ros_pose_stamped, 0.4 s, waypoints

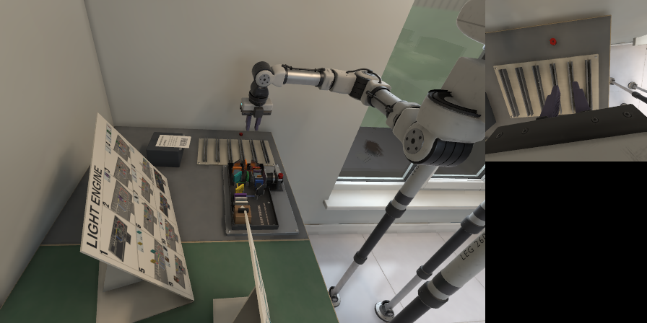R 698 -302 904, 6 -15 -99, -93 -37 0, 25. Base. Camera 636 575 1389, 8 -80 -60, -98 -17 10
pose: {position: {x: 0.6979, y: -0.3021, z: 0.9037}, orientation: {x: 0.825, y: -0.559, z: 0.066, w: 0.045}}
gripper: {position: 0.0246}
base: {forward: 0.0000, left: 0.0000, turn_left: 0.000}

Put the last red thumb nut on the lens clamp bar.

pose: {position: {x: 0.7435, y: -0.3837, z: 0.8750}, orientation: {x: 0.792, y: -0.602, z: 0.083, w: 0.059}}
base: {forward: 0.0000, left: 0.0001, turn_left: 0.000}
